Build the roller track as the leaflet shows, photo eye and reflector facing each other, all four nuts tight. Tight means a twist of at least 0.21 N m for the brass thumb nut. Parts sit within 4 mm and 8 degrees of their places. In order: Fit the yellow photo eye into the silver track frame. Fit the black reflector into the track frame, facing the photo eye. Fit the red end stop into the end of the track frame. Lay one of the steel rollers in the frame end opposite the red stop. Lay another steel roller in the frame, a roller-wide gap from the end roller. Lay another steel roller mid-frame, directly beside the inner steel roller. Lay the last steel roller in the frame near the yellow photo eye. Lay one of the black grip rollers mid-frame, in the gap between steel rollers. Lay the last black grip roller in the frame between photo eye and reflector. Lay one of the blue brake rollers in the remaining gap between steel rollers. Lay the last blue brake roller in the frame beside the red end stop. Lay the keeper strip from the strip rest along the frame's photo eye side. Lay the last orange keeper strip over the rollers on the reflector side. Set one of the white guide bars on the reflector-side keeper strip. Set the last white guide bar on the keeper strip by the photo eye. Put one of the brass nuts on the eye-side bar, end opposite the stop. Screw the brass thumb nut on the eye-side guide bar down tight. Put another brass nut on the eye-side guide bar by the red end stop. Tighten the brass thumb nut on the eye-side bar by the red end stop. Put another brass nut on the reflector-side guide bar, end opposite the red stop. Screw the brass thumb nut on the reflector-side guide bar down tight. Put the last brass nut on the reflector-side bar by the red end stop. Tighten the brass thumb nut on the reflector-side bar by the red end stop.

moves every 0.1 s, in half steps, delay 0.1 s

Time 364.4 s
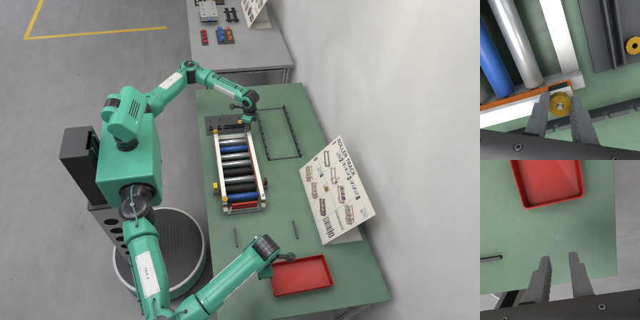C551 R529786349500600500514500401022e455745296 L524808551500600500532500595025e445751599

Re504508502
Le502496499
Re507510503
Le502496499
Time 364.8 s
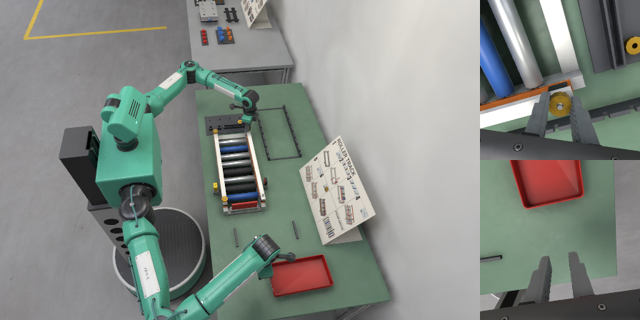C551 R529786349500600500514500401022e454745296 L524808551500600500532500595025e445751599

hold
hold
L498498501
hold
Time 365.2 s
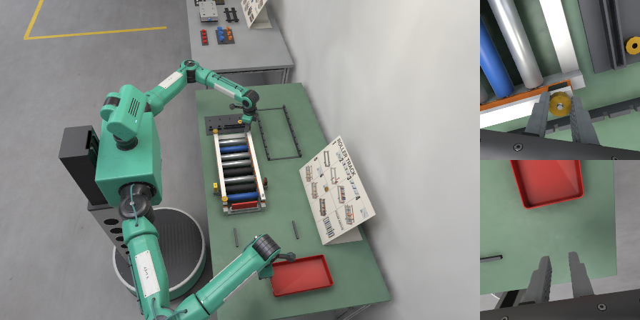C551 R529786349500600500514500401022e454744296 L524808551500600500532500595025e445751599

hold
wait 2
L498498501500500500514
L498498501500500500511
hold
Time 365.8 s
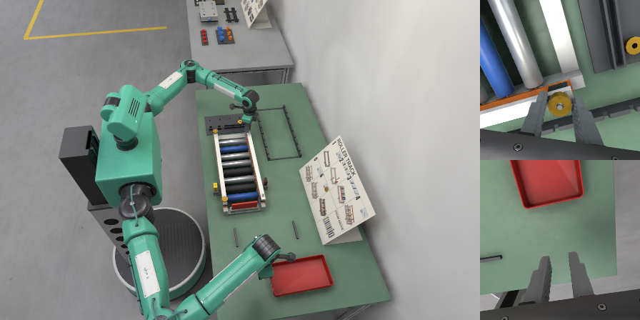C551 R529786349500600500514500401022e454744296 L524808551500600500532500595036e445751599

L497498500
L497500500500480500500
L497502500500440500500
L497502500500408500500
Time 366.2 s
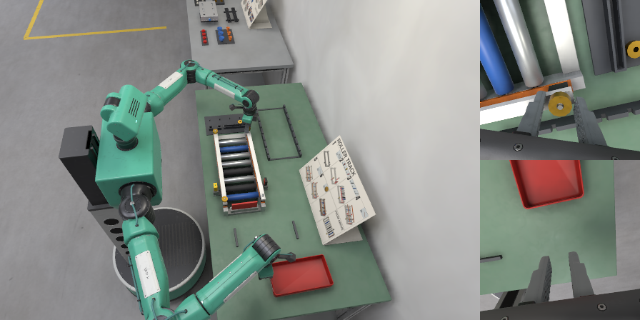C551 R529786349500600500514500401022e454744296 L524808551500600500514500599036e445751599

L496500501500394500500e500500500
L497498502500392500500
L498498501500392500500
L497500500500394500500
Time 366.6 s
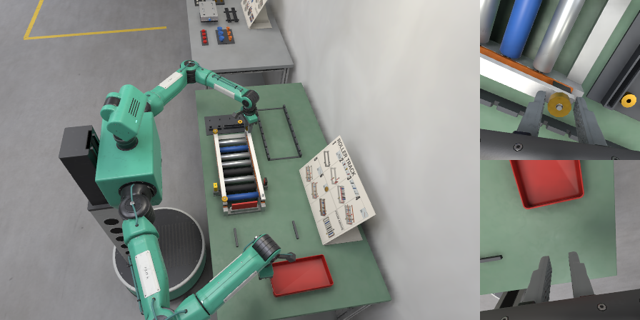C551 R529786349500600500514500401022e454744296 L524808551500600500442500581036e444752600

L498498501500394500500e503502498
L498498501500392500500
L498498501500392500500
L497500500500392500500e505502496
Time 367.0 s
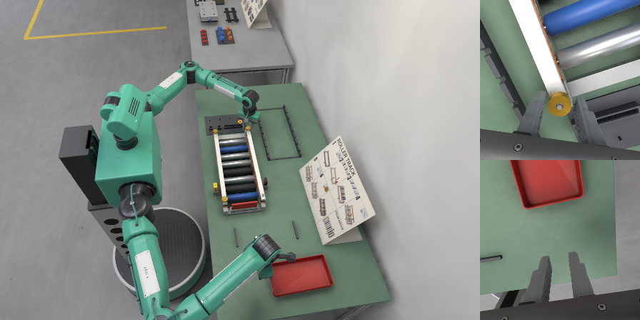C551 R529786349500600500514500401022e454744296 L524808551500600499402500517036e444752599

Re507506503 L497498500500394500500
L497498500500394500500e508496497
Re507506503 L498500501501392502500
L500496500500392500500
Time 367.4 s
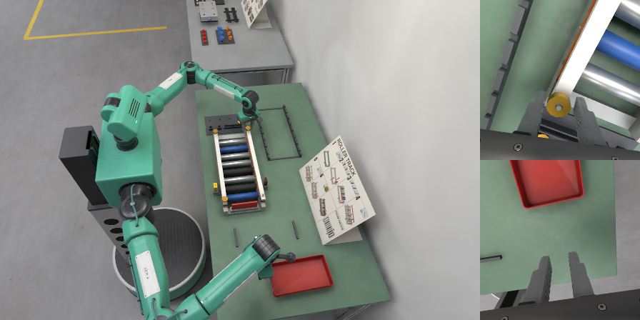C551 R529786349500600500514500401022e454745296 L524808551500600500412500452036e444752600

L497498500500392500500
L496500501500392500500
L498498501500394500500
L498500501500394500500
